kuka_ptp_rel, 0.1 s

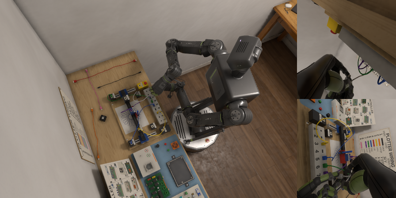R joints 56 35 -58 128 34 -89 8, 457 -92 162, 40 -31 -86, 58 81 -2, 9, tips 15 30 124, 15 64 125, 6 44 74, -10 40 66, -21 39 59. L joints 35 -11 -92 69 -76 -92 -7, 456 -97 131, 64 61 47, -68 73 -2, 0, tips 15 -38 124, 16 -58 125, 7 -45 63, -10 -43 56, -22 -42 51. Torso joints 461. Base. Camera 627 468 1424, -9 -37 -92, -99 17 3

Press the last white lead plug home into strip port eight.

R: PTP_REL {A1 0.27, A2 -0.87, A3 -0.21, A4 -0.35, A5 -0.59, A6 -1.58, A7 1.31}
R: GRIP(8.9)
L: PTP_REL {A1 -0.10, A2 -0.68, A3 0.27, A4 -1.03, A5 0.03, A6 -0.40, A7 -0.16}
